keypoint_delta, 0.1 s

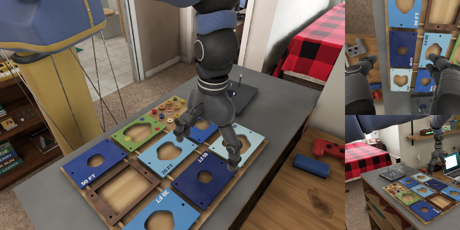R 70 420 386, -1 100 1, -72 -1 69, 132, tips 0 -78 178, 15 76 179, -15 76 179. Camera 1438, -2 63 78, 100 4 0

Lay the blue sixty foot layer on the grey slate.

R499536500498499503505501497t500501498i500498499m500498499
